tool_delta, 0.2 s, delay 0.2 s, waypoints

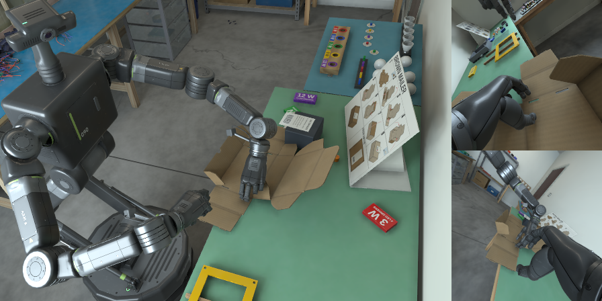R -155 878 645, 21 91 36, 47 -42 78, 46, tips 15 16 124, 24 77 126, 6 77 125, -10 40 66, -22 39 60. L -14 1008 815, -9 100 1, 29 1 96, 42, tips 15 -19 124, 24 -77 125, 7 -75 125, -10 -40 66, -21 -39 59. Base. Camera 1825, -6 70 71, 100 9 0

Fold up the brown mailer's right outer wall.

R498501499500500500501t499500500i500500500m500500500r500500500l500500500 L500501512498501500506t501501500i500501500m499491503r500500499l501499501 B500500500
